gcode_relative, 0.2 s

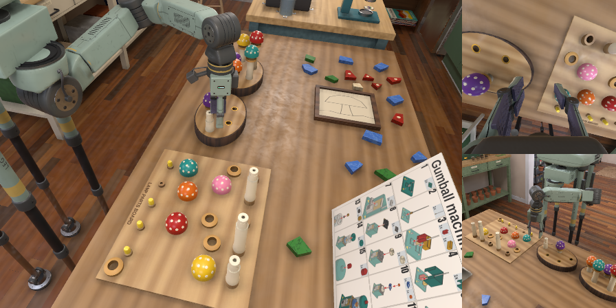R 644 102 145, 0 0 -100, 25 -97 0, 56. Base. Camera 759 -581 689, -8 70 -71, 99 15 5

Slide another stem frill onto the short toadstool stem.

G91 G1 X21.9 Y-31.3 Z-20.6 A0.3 B0.1 C4.0 S56.3
